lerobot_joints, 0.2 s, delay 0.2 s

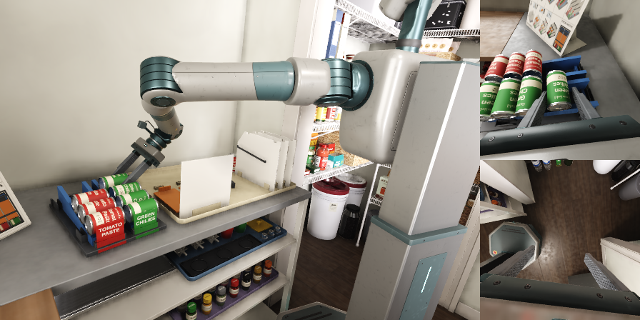R joints 21 110 -53 139 -102 56 -140, 278 -497 142, 0 0 -100, 0 -100 0, 128. L joints 72 81 -101 98 -134 91 -34, 402 766 91, -19 69 -70, 91 39 14, 62. Torso joints 762. Base. Camera -527 752 467, 87 -40 -29, -39 -92 10
{"right_j1.pos": 21.0, "right_j2.pos": 109.5, "right_j3.pos": -53.3, "right_j4.pos": 139.2, "right_j5.pos": -101.5, "right_j6.pos": 56.2, "right_j7.pos": -139.7, "right_grip.pos": 100, "left_j1.pos": 71.5, "left_j2.pos": 80.9, "left_j3.pos": -101.4, "left_j4.pos": 98.4, "left_j5.pos": -133.8, "left_j6.pos": 91.4, "left_j7.pos": -34.4, "left_grip.pos": 48, "t1.pos": 761.5, "forward.pos": 0.0, "left.pos": 0.0, "turn_left.pos": 0.0}

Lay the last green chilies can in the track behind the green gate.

{"right_j1.pos": 21.0, "right_j2.pos": 109.6, "right_j3.pos": -53.3, "right_j4.pos": 139.2, "right_j5.pos": -101.5, "right_j6.pos": 56.1, "right_j7.pos": -139.7, "right_grip.pos": 100, "left_j1.pos": 73.2, "left_j2.pos": 82.3, "left_j3.pos": -100.0, "left_j4.pos": 100.4, "left_j5.pos": -133.5, "left_j6.pos": 93.9, "left_j7.pos": -36.0, "left_grip.pos": 48, "t1.pos": 761.6, "forward.pos": 0.0, "left.pos": -0.1, "turn_left.pos": 0.0}
